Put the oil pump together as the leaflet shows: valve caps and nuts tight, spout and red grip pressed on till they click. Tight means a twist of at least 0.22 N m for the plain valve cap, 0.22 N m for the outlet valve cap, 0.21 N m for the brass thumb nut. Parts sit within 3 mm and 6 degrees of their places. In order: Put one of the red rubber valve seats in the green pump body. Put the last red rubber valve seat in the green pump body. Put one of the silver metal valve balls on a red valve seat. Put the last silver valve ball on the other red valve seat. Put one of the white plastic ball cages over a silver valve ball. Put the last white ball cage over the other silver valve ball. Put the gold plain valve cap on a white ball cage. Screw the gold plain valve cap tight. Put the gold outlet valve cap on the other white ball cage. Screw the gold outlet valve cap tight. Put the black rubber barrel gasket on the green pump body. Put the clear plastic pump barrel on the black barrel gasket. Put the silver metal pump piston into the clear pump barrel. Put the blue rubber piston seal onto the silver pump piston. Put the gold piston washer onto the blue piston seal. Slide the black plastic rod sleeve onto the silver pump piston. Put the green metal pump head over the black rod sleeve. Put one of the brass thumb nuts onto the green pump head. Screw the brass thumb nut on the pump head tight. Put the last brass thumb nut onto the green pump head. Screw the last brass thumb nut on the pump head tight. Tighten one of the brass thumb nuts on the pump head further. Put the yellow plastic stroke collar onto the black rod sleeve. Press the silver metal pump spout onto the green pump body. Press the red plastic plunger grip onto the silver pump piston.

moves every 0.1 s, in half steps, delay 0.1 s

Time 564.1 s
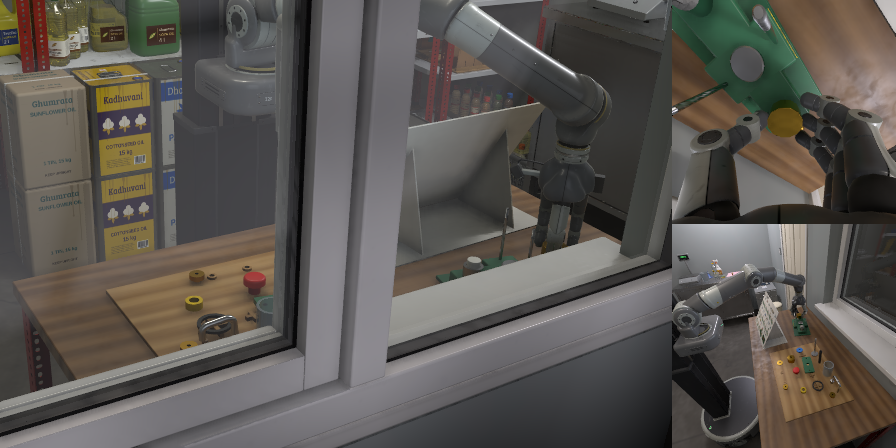C526 R610692634500600500549500587041t500469675i530527677m500533678r470527677e530591681

R501498503498600499500m500487497
R501498503500600500500t500512497i500498500
R504498501500600500500t500510497i500499500m500489498r500501500
R502498501500600500500t500509498i500501501m500491499
R503498499500598500500t500508498i500502501r500502501
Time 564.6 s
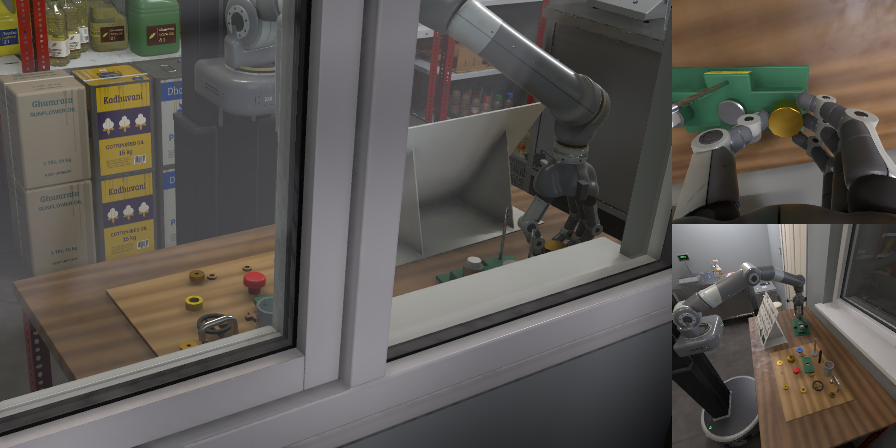C526 R610692634500600500600500509041t500469676i530524677m500534678r470524676e532589684

R503498499500598500500t500507499i500503501r500502501
R503500499498600499500t500507498m500492498
R503500499498602499500t500506498i500502500m500493498r500502500
R501500498500604500500t500506498
R501500498500604500500i500501500
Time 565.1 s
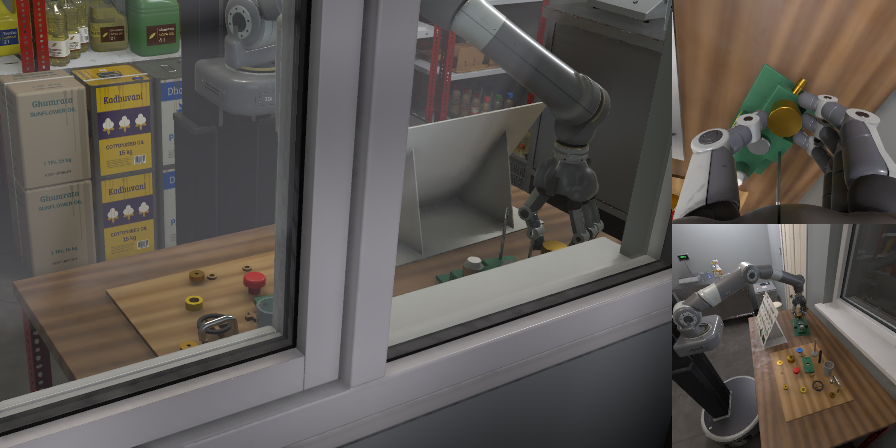C526 R611692634500600500564500423042t500467676i530527677m500533678r470527677e536588688

R501500498500604500500t500508498m500493498
R499500497500604500500t500511497i500498499m500492498r500498499
R499500497500604500500t500512497m500491498
R499500497500604500500r500498500
R499498497500606500500
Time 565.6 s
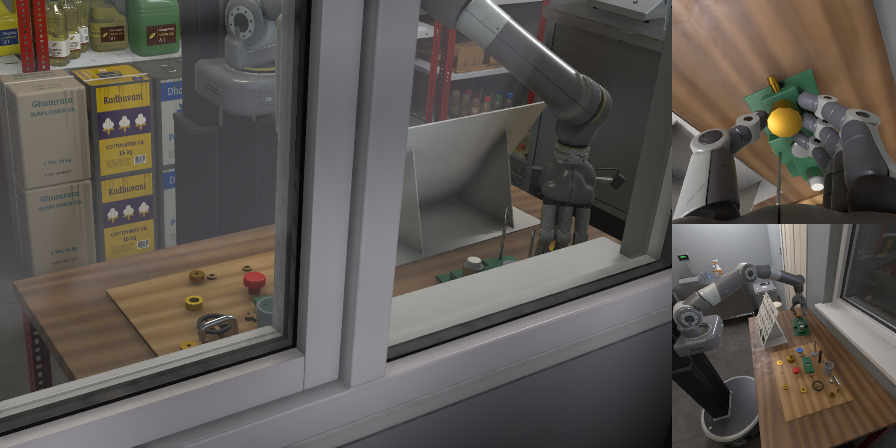C526 R611692634500600500470500405041t500468676i530526676m500533678r470526676e539589693

R497498497500606500500
R497500497500604500500t500510497
R497500497500604500500t500509498
R496498499500606500500i500500501r500501500
R496498499500606500500t500508498i500501501m500491498
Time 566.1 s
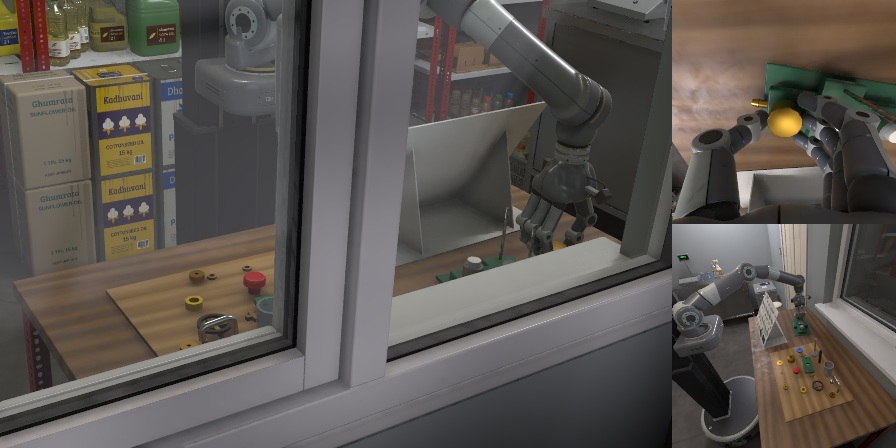C526 R611692634500600500403500475042t500468676i530526677m500533678r470525677e543590697

R496500499500606500500
R496500499500604500500t500508498m500492498
R497500501500602500500t500507498r500501500
R497500501500584500500
R497498501500542500500
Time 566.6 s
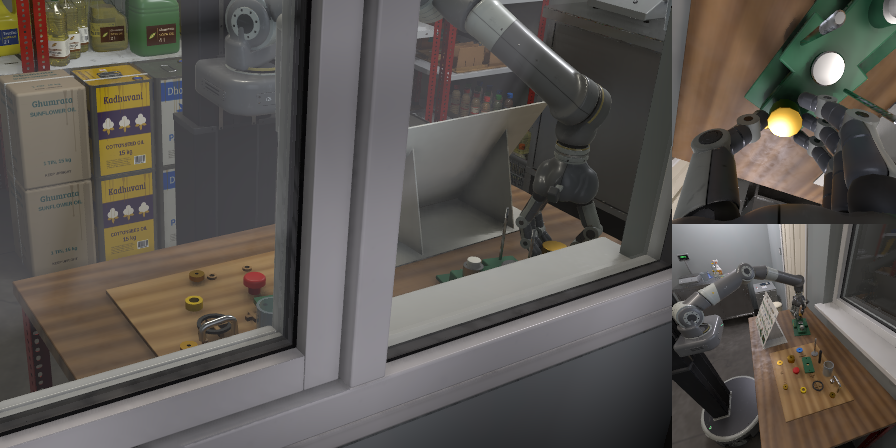C526 R611693634500600500423500564042t500468676i530527677m500533678r470526677e546592702

R497498501500510500500
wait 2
Rt500505499m500496499
Rt500501500m500499500
R497500501500498500500t500499500i500502500m500501500r500501500
R497500501500490500500t500497500i500503500m500503500r500503500
R500500500500454500500t500496500i500505500m500504500r500505500
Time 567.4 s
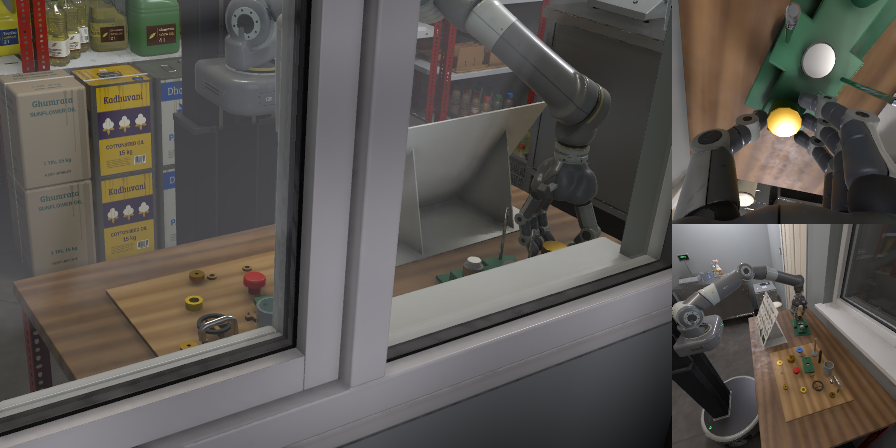C526 R611692634500600500424500565045t500465676i530528677m500534678r470528677e546592702

R500500500500414500500t500494499i500508500m500506499r500508500
R500498500500398500500i500508501m500502500r500507501
R500498500500396500500t500497500r500506501
R500500500500394500500t500499500
R500500500500396500500
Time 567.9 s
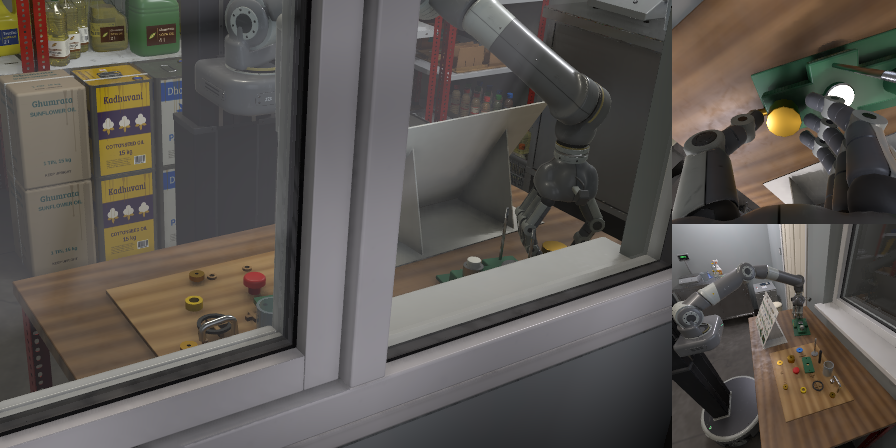C526 R611692634500600500402500479055t500460676i530537678m500538678r470536678e543590698

R500500500500396500500
R500498500500396500500
R498500499500396500500
R498500499500394500500
R499500502500394500500
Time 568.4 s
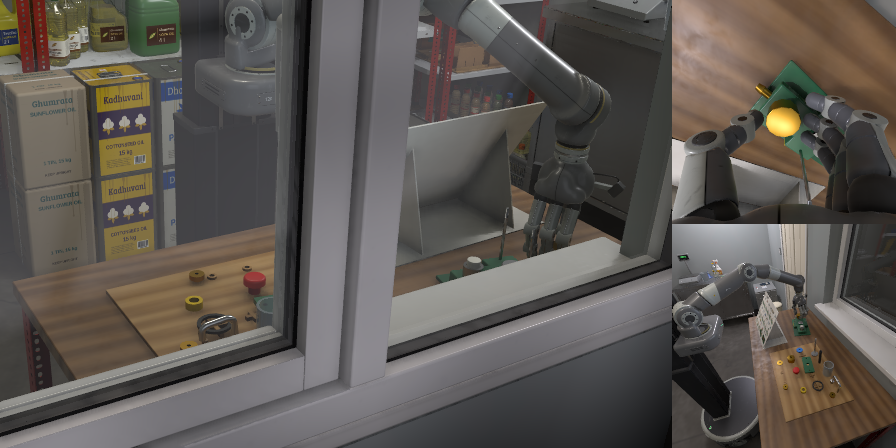C526 R611693634500600500466500406054t500460676i530537678m500537678r470537678e539589693

R500500500500396500500
R500500500500396500500
R498500499500396500500
R500500500499396502500
R500500500499396502500
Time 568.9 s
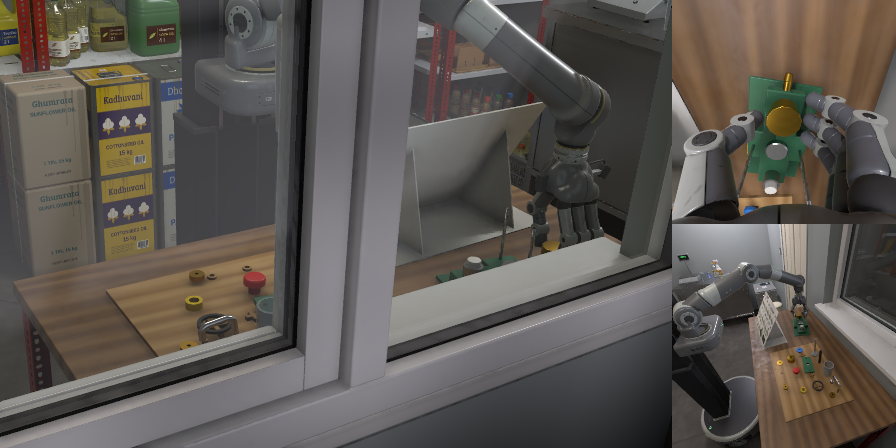C526 R611692634500600500561500421054t500460676i530537678m500537678r470537678e536588689

R500500500500398500500
R498500499500400500500
R498498499500402500500
R499500502502402501500
R500500500500400500500
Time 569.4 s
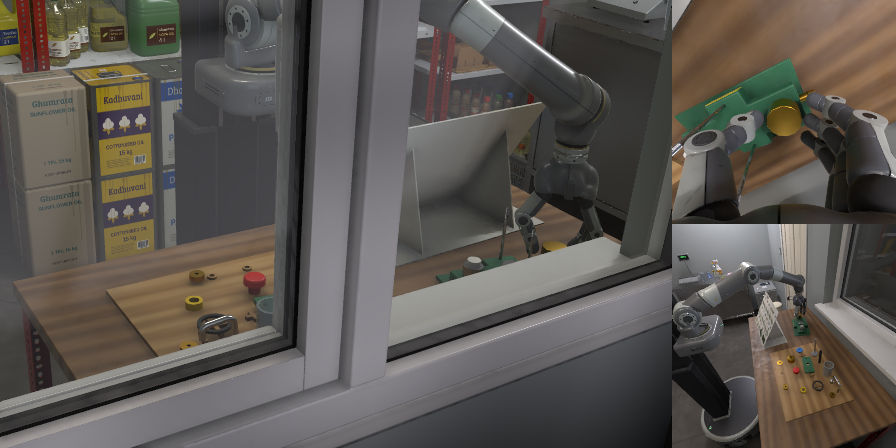C526 R611692634500600500600500496054t500460676i530537678m500537678r470537678e534589686

R500500500500400500500
R500498500500400500500
R500500500500400500500
R500500500499402502500
R500500500499402502500e486510485
